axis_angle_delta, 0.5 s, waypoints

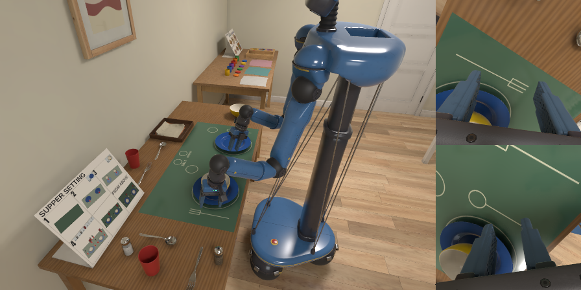R 392 47 890, 24 19 -95, -75 -58 -31, 33. L 398 489 902, 18 0 -98, 89 42 16, 69. Base. Camera 168 1216 1719, 22 -80 -56, -97 -26 -1

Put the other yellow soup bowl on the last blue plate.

right position: 0.0 -16.9 0.2; rotation: 0.00 -0.04 -1.00 13.1
left position: 0.0 0.0 0.0
base: 0.0 0.0 0.0
